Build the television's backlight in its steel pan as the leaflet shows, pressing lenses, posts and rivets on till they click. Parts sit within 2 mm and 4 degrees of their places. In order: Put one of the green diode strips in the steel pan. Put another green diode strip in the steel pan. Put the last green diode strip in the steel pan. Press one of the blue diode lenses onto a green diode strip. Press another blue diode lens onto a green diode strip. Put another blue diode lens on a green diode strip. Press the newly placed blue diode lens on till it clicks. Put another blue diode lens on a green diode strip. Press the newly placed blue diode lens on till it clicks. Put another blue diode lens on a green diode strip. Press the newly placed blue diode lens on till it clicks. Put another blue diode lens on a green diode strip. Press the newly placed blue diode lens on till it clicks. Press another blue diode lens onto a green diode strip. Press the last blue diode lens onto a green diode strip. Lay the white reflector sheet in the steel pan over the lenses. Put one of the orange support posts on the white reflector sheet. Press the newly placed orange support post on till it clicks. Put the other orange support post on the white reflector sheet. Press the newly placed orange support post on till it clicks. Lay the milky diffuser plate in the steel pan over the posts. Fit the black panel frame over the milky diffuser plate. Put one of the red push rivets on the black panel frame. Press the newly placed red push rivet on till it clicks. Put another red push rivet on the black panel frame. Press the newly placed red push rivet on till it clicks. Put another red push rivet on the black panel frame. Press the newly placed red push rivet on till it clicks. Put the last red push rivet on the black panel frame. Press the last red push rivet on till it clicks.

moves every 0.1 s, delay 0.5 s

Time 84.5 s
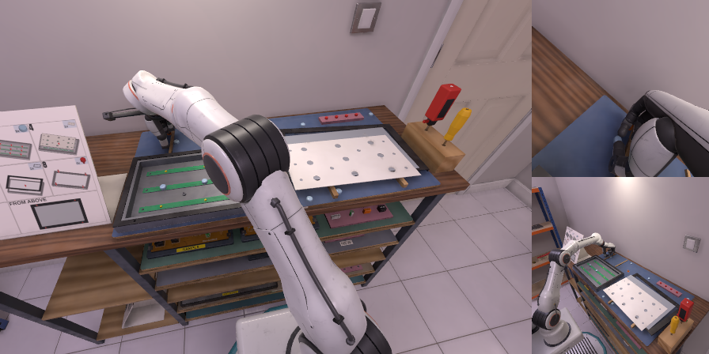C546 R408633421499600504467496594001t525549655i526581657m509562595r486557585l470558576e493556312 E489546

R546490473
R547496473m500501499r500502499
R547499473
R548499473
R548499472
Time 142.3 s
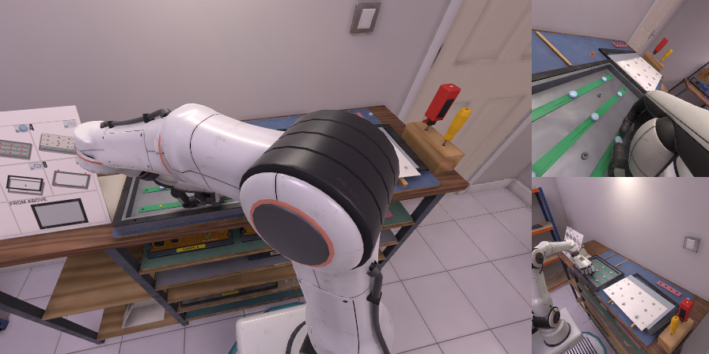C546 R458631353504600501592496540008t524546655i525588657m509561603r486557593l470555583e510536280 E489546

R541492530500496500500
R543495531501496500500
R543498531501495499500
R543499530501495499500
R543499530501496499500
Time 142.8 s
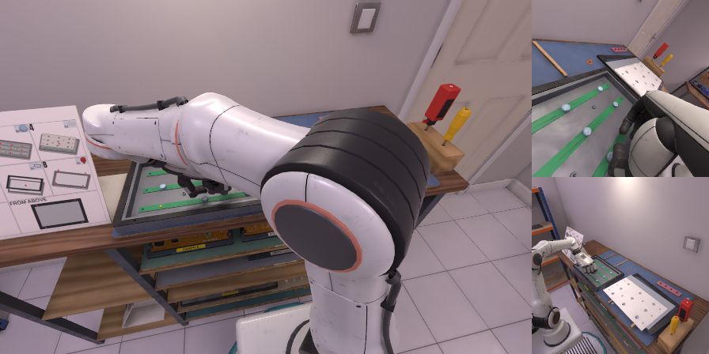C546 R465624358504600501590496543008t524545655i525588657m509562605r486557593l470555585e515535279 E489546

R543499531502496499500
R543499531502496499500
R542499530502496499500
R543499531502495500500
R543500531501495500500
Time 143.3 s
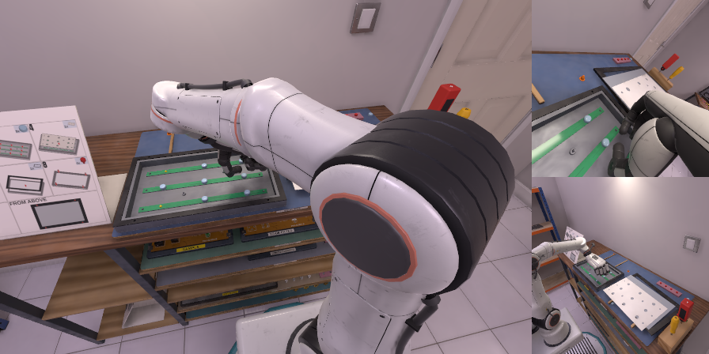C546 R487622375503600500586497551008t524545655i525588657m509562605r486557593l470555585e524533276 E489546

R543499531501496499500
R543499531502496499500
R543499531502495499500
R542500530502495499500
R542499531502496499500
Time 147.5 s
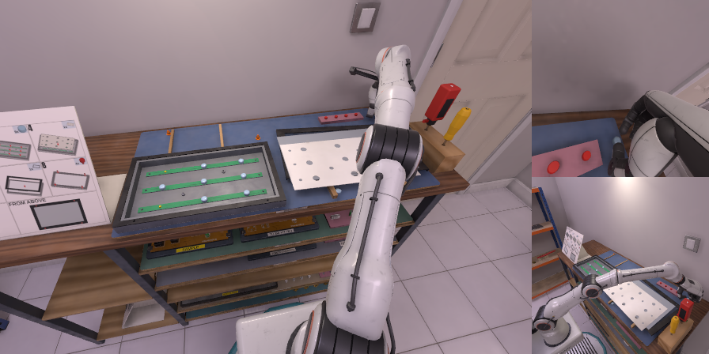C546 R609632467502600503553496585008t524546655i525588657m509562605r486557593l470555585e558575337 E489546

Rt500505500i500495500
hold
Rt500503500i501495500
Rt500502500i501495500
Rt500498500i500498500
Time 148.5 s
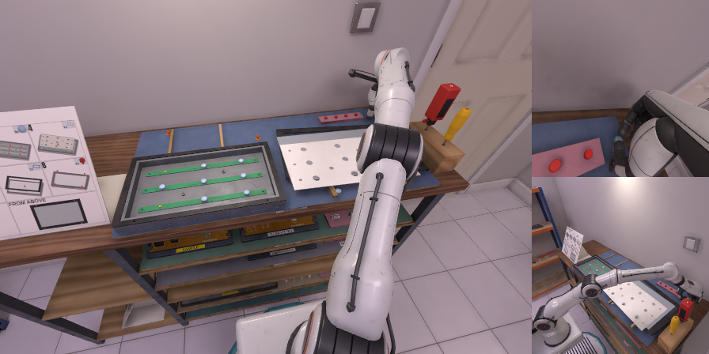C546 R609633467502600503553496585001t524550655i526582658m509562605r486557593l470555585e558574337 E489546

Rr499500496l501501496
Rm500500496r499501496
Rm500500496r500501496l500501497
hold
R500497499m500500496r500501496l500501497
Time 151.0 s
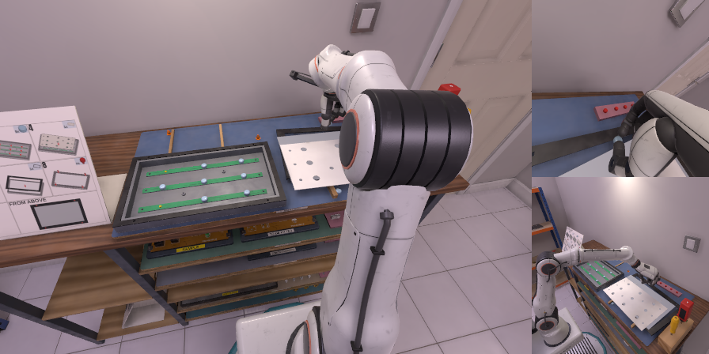C546 R556622431504600504564494577002t524549655i526581657m509564589r486560580l469559572e533539299 E489546

R455500470498503501500
R455500470498503501500
R455500470498503500500
R456500470499503500500
R455501470498503501500
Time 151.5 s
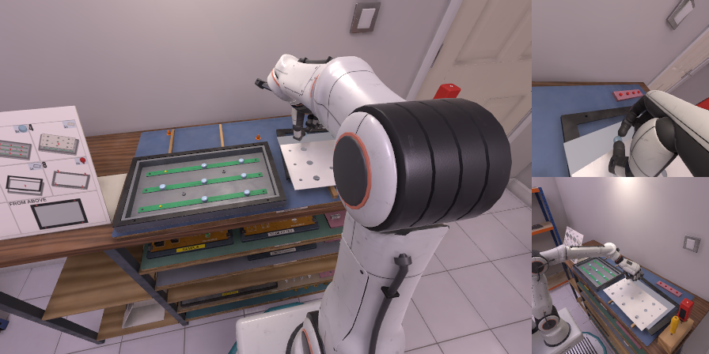C546 R531621414503600504569495573002t524549655i526581657m509564589r486560580l469559572e528534286 E489546

R455500470498503501500
R455500470498503501500
R455500469499503501500
R455500470499503501500
R454500470498503501500
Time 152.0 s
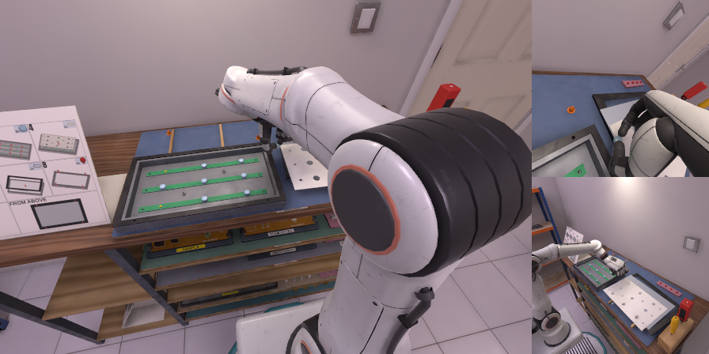C546 R507622398504600504573494568002t524549655i526581657m509564589r486560580l469559572e526533278 E489546

R455500470498503501500
R456500470498503501500
R455499470498503501500
R454500470498503501500
R454500470499503501500
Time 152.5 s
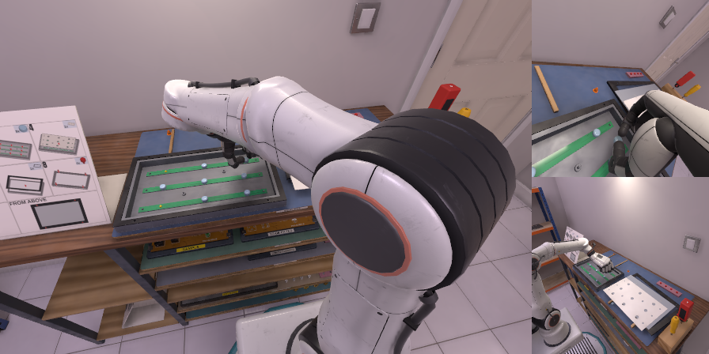C546 R483621382504600504577494564002t525549655i526581657m509564589r486560580l469559572e523533277 E489546

R455500470499503501500
R456500470498503501500
R456502470498503501500
R457504471499503501500
R461506474499503501500
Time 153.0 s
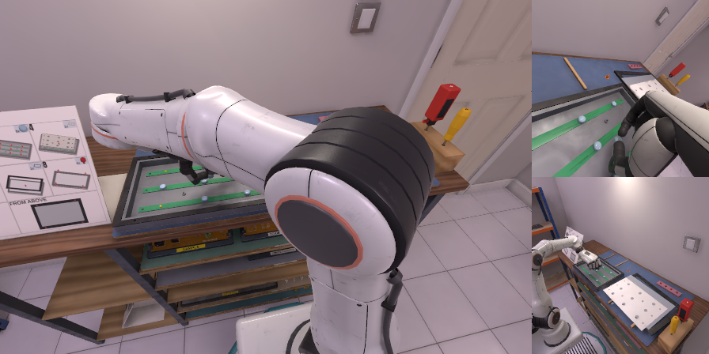C546 R458621365504600503580494559002t525549655i526581657m509564589r486560580l469559572e515535279 E489546

R471509481
R483509489
R493505495
R498501498
R500499500499501501500
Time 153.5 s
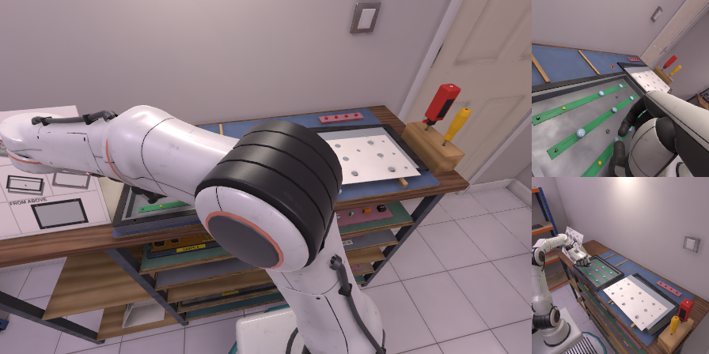C546 R435623349505600503584494554002t525549655i526581657m509564589r486560580l469559572e501539282 E489546

hold
hold
R500504503
R500509507
R500510505
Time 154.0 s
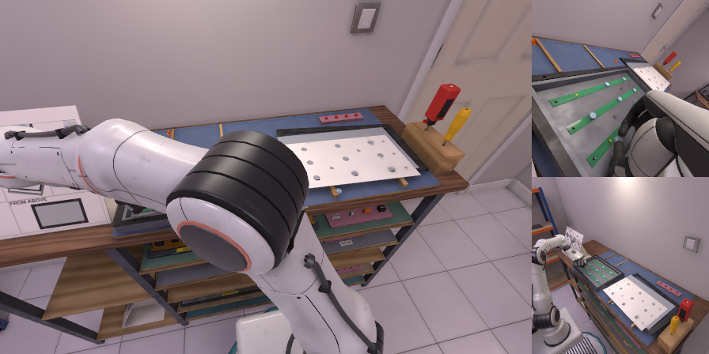C546 R428626345504600502584495553002t525549655i526581657m509564589r486560580l469559572e494542282 E489546

R501507501
R501505500
R501503500
R501502500
R500502500
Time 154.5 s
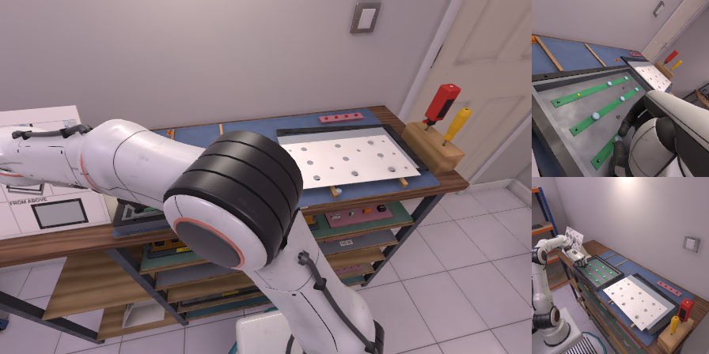C546 R428628347504600502585496553002t525549655i526581657m509564589r486560580l469559572e493543283 E489546

hold
hold
R501503499t501511495i502490495m500499501r500501501l501500501
R501506499t502516492i503484492
R501508500t502518491i503483491r500501500
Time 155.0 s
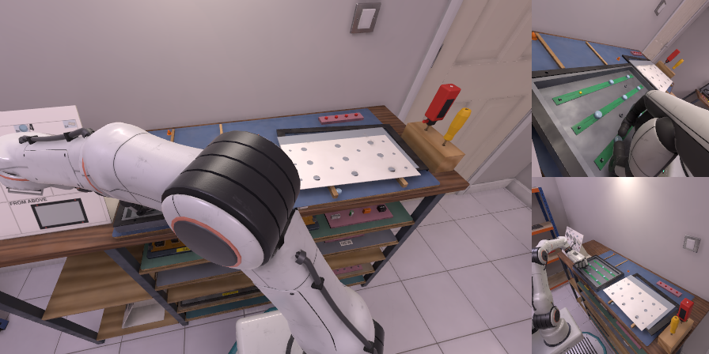C546 R428631347504600502585496553002t524549654i526582657m509564589r486560580l469559572e493543284 E489546

R500510500m500500499
R500512500
R501513500t502513495i502486494
R501513500t501504499i501495499m500500501
Rt501499501i500500501
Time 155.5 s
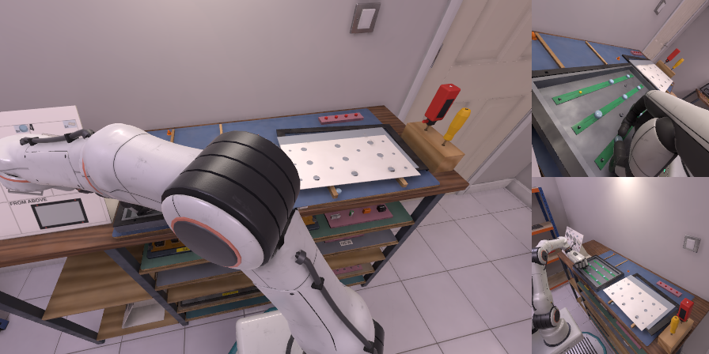C546 R428631347504600502585496553002t524550654i526582656m509563590r486561581l469559573e492543284 E489546

Rt501499501i500501501
Rt501497501i500502501
Rt500497501i499503501
Rt500496502
R501505499t501495503i499503503
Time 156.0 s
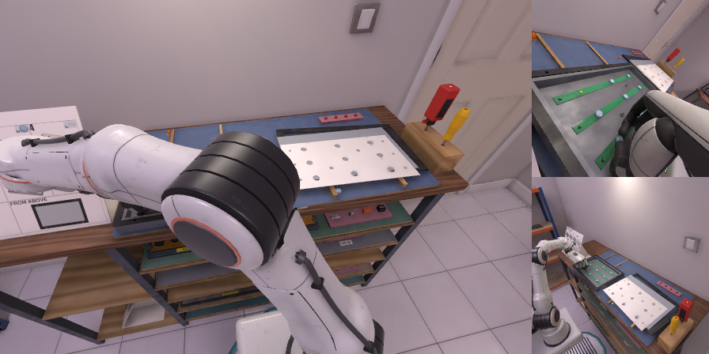C546 R428632348503600503585496553002t523549653i526582655m510563589r486561580l469559573e492543284 E489546

R501502499i499504503
R501499499t501494503i499504503
R502497499i499504503
R502495499t500496502r501500500l499500500
R501494500t500500501
Rt500503499i500500499m500499504r500499502l500498503
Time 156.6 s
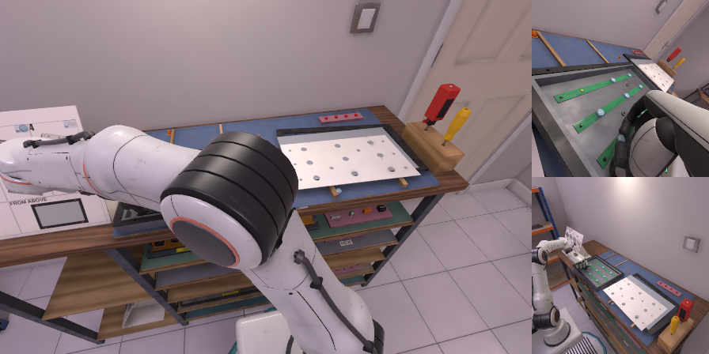C546 R428633348503600502585496553004t523549652i526584654m509563590r486561580l469559573e492543284 E489546

Rt500503499m500499508l501499504
Ri500499499m499500509r499497509l502497508
Rm499500509r499499506l501499505
Rm500499507r500499504l500501504
Rr500500503l500500502
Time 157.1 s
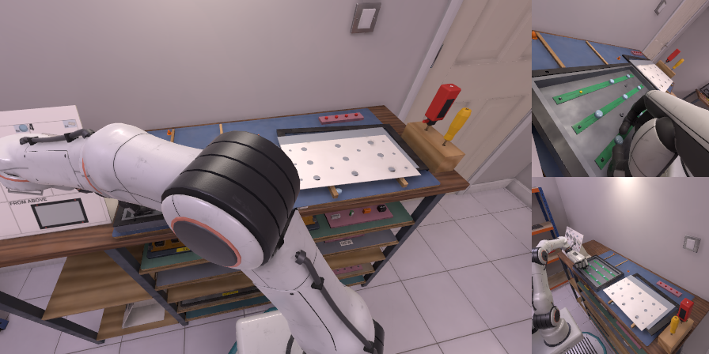C546 R428631347504600502585496553012t524542655i525588658m509563590r487561580l468559573e493543284 E489546

R502499499l500500502
R503500499m500501501r500500503
Rr500500503l501499502
hold
R501499500r500499502
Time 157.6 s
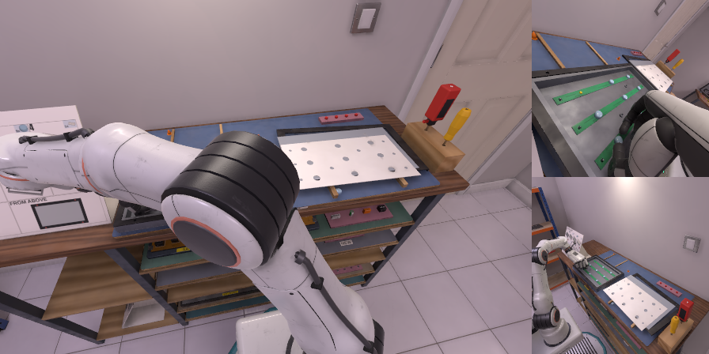C546 R428631347504600502585496553008t524545654i525588657m509562603r486558588l469557581e492543284 E489546

Rl501500501
R505494501500499500500t500495500i499505499
R512483504500497500500t500489501i499510500
R523476509500494501500t499487501i498513500
R536479514500491501500t499491500i499509500
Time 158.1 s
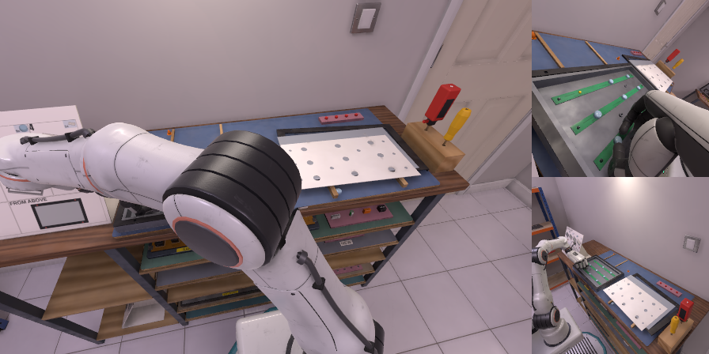C546 R428631347504600502585496553008t524546654i525588657m509562605r486558593l470556584e493543284 E489546

R545486517500490500500
R549492518500489500500
R549496518500488500500
R550498519500488500500
R549499519501489500500
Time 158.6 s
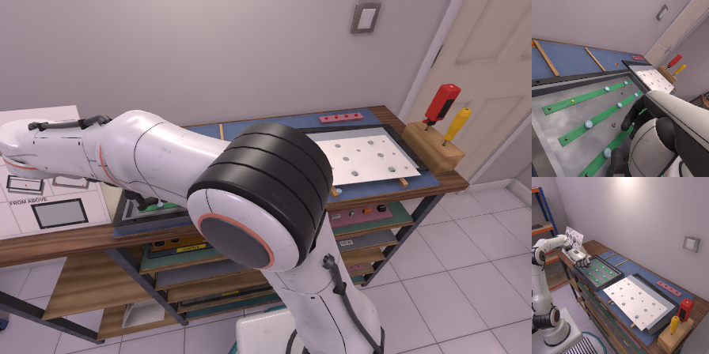C546 R435624350503600502581497558025t523534655i523599657m509562605r486557594l470556585e499540282 E489546

R549499519501489500500
R549499518501488500500
R549499519501488500500
R550499519501489499500
R550499519501489499500
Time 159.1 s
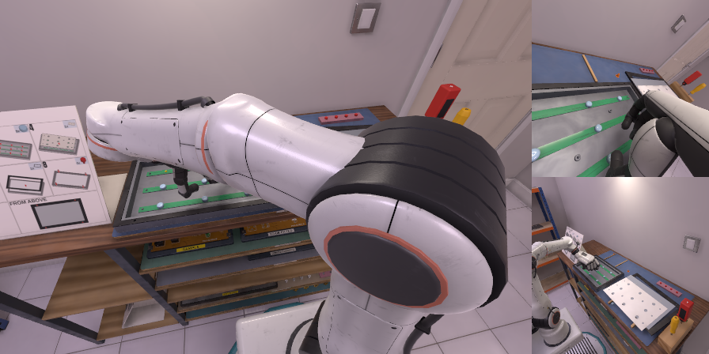C546 R461621360501600501566499575029t523532655i523602656m509562605r486557594l470556585e522533273 E489546

R549499519501489499500
R549499520501489499500
R549499520501488500500
R550499520501488500500
R550498519501489499500
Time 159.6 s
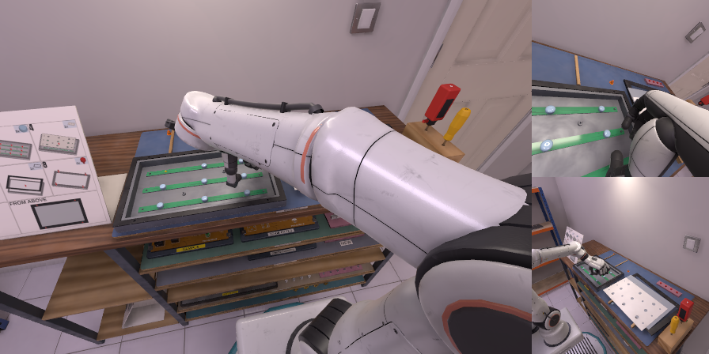C546 R487621371500600500548500588029t523532655i523602656m509562605r486557594l470556585e537533260 E489546

R550499520501489499500
R550499520501489499500
R548499519501489499500
R548499520501489499500
R549500520500489499500
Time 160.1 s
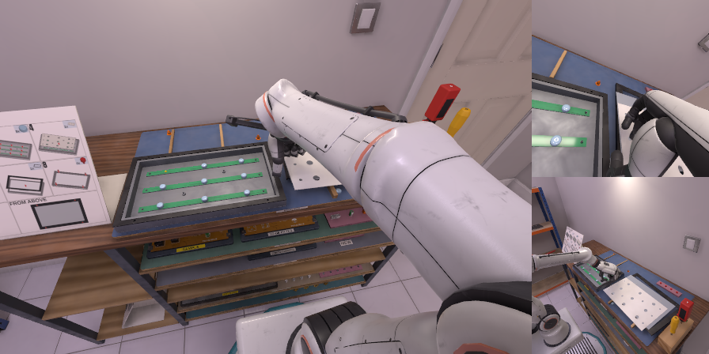C546 R514621381500600499526501596029t523532655i523602656m509562605r486557594l470556585e536534251 E489546

R549500519500489499500
R547501518500490499500
R543502517500490499500
R534504513501492500500
R524505508501495500500
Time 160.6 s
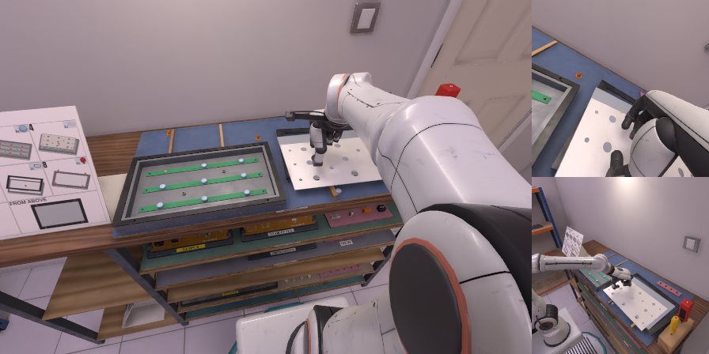C546 R540621392500600498504502600029t523532655i523602656m509562605r486557594l470556585e530533257 E489546

R511503503
R502500501
R499499499500500499500
hold
hold
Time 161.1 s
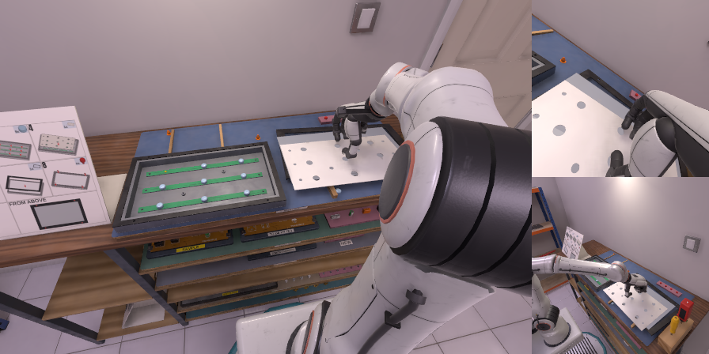C546 R562623400500600498486502599029t523532655i523602656m509562605r486557594l470556585e534533275 E489546

hold
hold
R499500499
hold
hold
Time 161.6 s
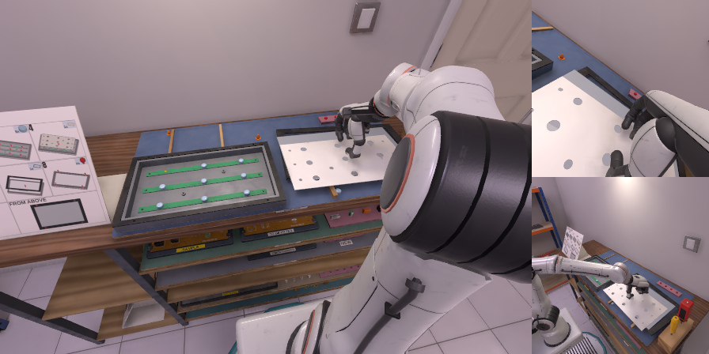C546 R563623401501600498485502599029t523532655i523602656m509562605r486557594l470556585e535533277 E489546

hold
R500506500502500500500
R500512500503500500500
R500513499
R500510499
R500506499
R500503500
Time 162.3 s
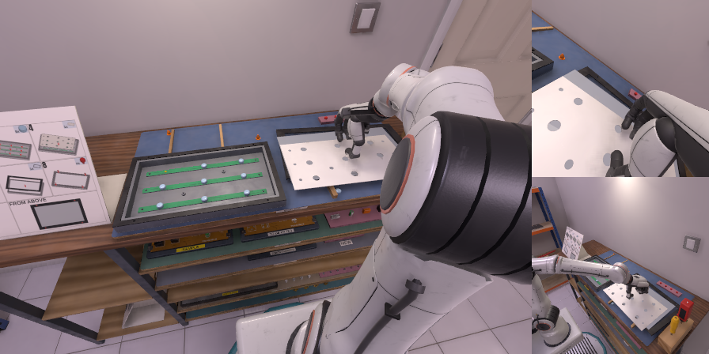C546 R563623401501600498485502599029t523532655i523602656m509562605r486557594l470556585e535533277 E489546

R499501505
R498501511
R497501518
R496501523
R495501523t501500500
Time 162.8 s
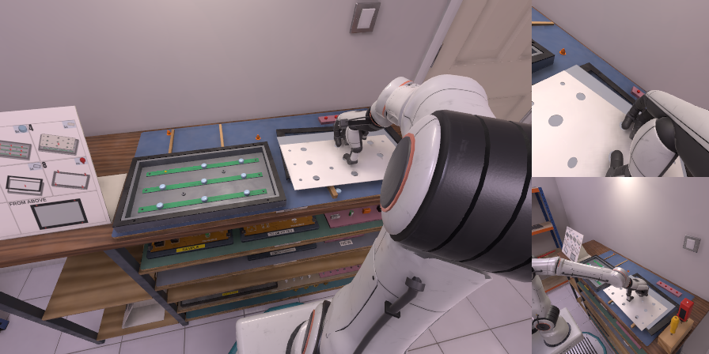C546 R563629401501600500485500599029t523532654i523602656m509562605r486557594l470556585e536533277 E489546

R496500520
R498499511
R499496502t500500501
R500490496
R501485495
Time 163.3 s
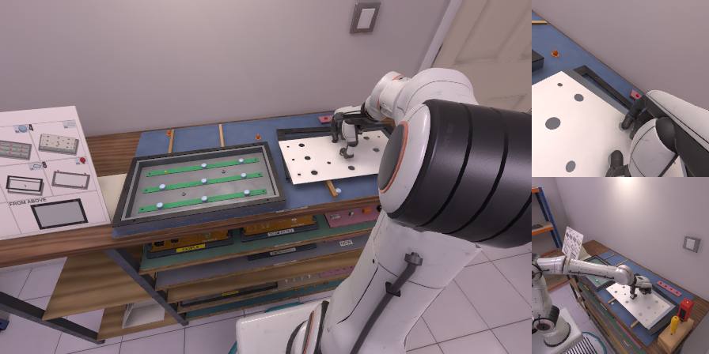C546 R562629409501600500485500599029t523532654i523601656m509562605r486557594l470556585e537534283 E489546

R501489497
hold
Rt500500499
hold
R499498497501499501500
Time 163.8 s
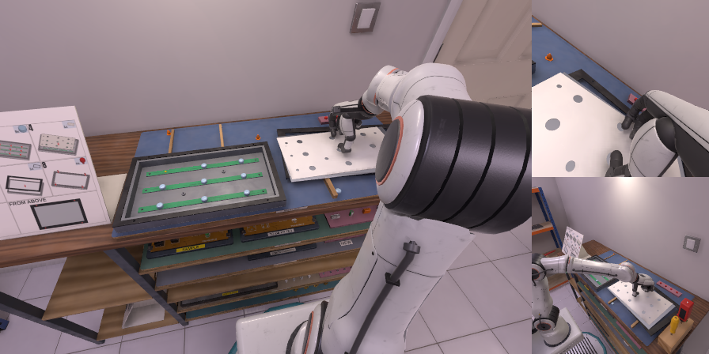C546 R561627413501600500485500599029t524531655i523601656m509562605r486557594l470556585e538535287 E489546

R496494487503497501500
R494490474506495501500
R491491461508492502500
R489495453509490502500
R488499450510489503500
R487501450509488504500
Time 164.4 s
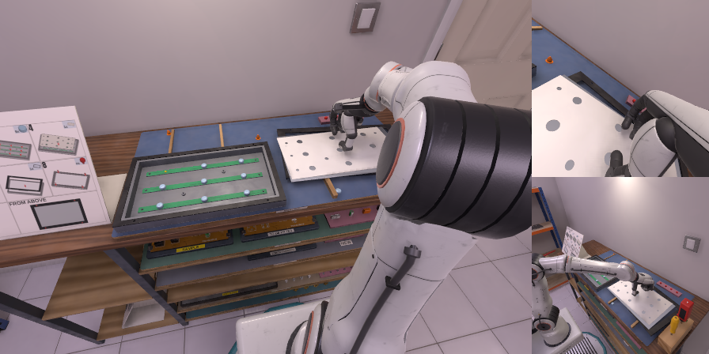C546 R561625412500600501485499599029t524532654i523601656m509562605r486557594l470556585e538535285 E489546

R488503453508489505500
R489504456507490505500
R492506464506491504500
R494507474503493503500
R497505487500496502500
